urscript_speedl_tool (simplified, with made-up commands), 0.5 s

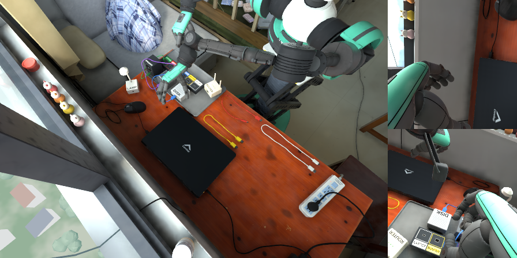R -43 648 692, 25 93 -27, -72 -1 -69, 14, tips 17 27 106, 17 68 108, 6 43 74, -10 40 66, -22 39 59. L -96 658 431, 11 78 -62, 98 2 21, 78, tips 15 0 125, 21 -93 125, 4 -93 125, -13 -94 121, -27 -95 107. Base. Camera 878, -3 91 41, 100 3 0

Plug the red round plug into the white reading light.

right: speedl(in_tool([0.000, 0.000, -0.001, 0.00, 0.00, 0.00]), a=5)
right: rq_move(219)
right: set_thumb([0.000, 0.000, 0.000])
right: set_index([0.000, 0.000, 0.000])
right: set_middle([0.000, 0.000, 0.000])
right: set_ring([0.000, 0.000, 0.000])
right: set_little([0.000, 0.000, 0.000])
left: speedl(in_tool([-0.001, 0.000, 0.000, 0.01, -0.04, 0.03]), a=5)
left: rq_move(47)
left: set_thumb([0.000, 0.000, 0.000])
left: set_index([0.000, 0.000, 0.000])
left: set_middle([0.000, 0.000, 0.000])
left: set_ring([0.000, 0.000, 0.000])
left: set_little([0.000, 0.000, 0.000])
set_base([0.000, -0.001, 0.000])
